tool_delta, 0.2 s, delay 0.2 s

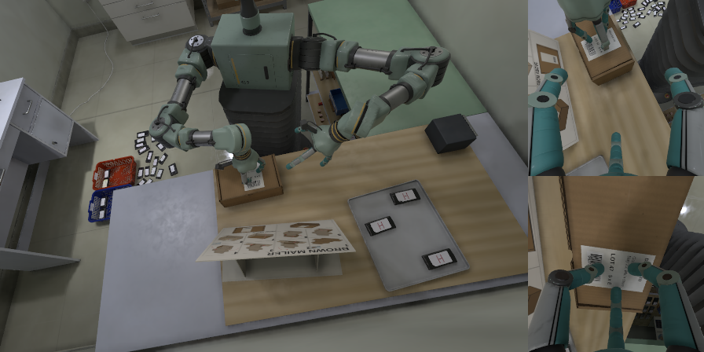R -159 829 406, 0 100 1, 21 -1 98, 40, tips 0 -28 147, 24 14 147, -24 14 147. L 40 725 416, -58 81 10, -18 -25 95, 142, tips 0 82 147, 71 -41 146, -71 -41 147. Base. Camera 1785, -12 90 42, 99 13 0

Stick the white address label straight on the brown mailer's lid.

R499496517500500505499i501500500m500500499 L500501500t500499500i500500500m500500500 B500500500
